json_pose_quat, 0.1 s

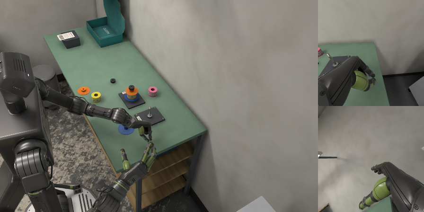R 418 -287 408, 33 94 4, 86 -32 40, 96, tips 15 -12 123, 21 106 124, 4 106 125, -13 107 122, -28 104 102. L 571 -24 76, 22 -52 -82, -92 -38 0, 0, tips 14 -36 124, 18 -51 126, 7 -44 69, -10 -41 62, -21 -40 56. Base. Camera 228 -889 1301, 28 63 -72, 94 -35 6
{"right": {"position": [0.418, -0.287, 0.408], "rotation": [0.286, -0.473, -0.508, -0.660], "gripper": 0.096, "thumb": [0.015, -0.012, 0.123], "index": [0.021, 0.106, 0.124], "middle": [0.004, 0.106, 0.125], "ring": [-0.013, 0.107, 0.122], "little": [-0.028, 0.104, 0.102]}, "left": {"position": [0.571, -0.024, 0.076], "rotation": [0.163, 0.794, -0.530, 0.247], "gripper": 0.000, "thumb": [0.014, -0.036, 0.124], "index": [0.018, -0.051, 0.126], "middle": [0.007, -0.044, 0.069], "ring": [-0.010, -0.041, 0.062], "little": [-0.021, -0.040, 0.056]}, "base": [0.000, 0.000, 0.000]}

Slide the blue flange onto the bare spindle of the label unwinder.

{"right": {"position": [0.417, -0.286, 0.408]}, "left": {"position": [0.556, 0.011, 0.080], "rotation": [0.169, 0.782, -0.549, 0.242], "gripper": 0.037, "thumb": [0.014, -0.010, 0.124], "index": [0.016, -0.083, 0.126], "middle": [0.007, -0.044, 0.074], "ring": [-0.010, -0.040, 0.066], "little": [-0.021, -0.039, 0.058]}}
